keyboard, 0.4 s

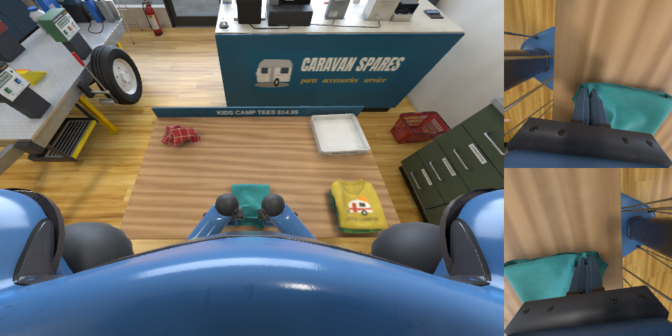R 68 763 150, 0 100 0, 1 0 -100, 4. L -80 763 150, 0 100 0, -1 0 100, 6. Base. Head 0 62. Camera 807, 0 88 47, 100 0 0

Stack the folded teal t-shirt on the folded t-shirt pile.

R> f1 s11 z44 L> s10 z42
